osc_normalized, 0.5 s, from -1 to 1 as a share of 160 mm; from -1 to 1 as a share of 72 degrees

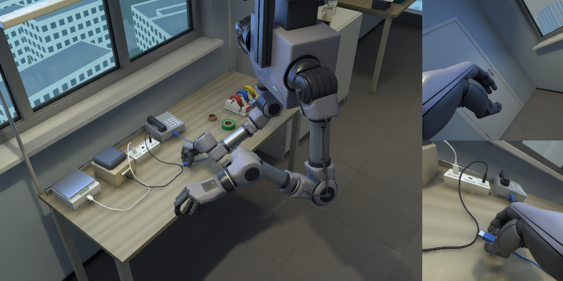R 313 -334 16, 23 -4 -97, 7 -100 5, 23, tips 15 28 124, 22 67 126, 5 65 125, -11 40 66, -27 37 60. L 495 311 407, 51 -1 -86, -86 -1 -51, 29, tips 15 -25 124, 22 -69 125, 5 -69 125, -11 -40 66, -27 -38 59. Base. Camera 693 1142 1339, -25 -74 -62, -93 36 -4

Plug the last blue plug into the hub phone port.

[0.000, 0.000, 0.017, 0.000, 0.000, 0.000, 0.85, 0.002, 0.053, 0.005, -0.008, -0.065, 0.001, 0.000, -0.045, 0.001, 0.000, 0.000, 0.000, 0.000, 0.000, 0.000, 0.000, 0.000, 0.000, 0.000, 0.000, 0.000, 0.40, 0.000, 0.000, 0.000, 0.000, 0.000, 0.000, 0.000, 0.000, 0.000, 0.000, 0.000, 0.000, 0.000, 0.000, 0.000, 0.000, 0.000, 0.000]
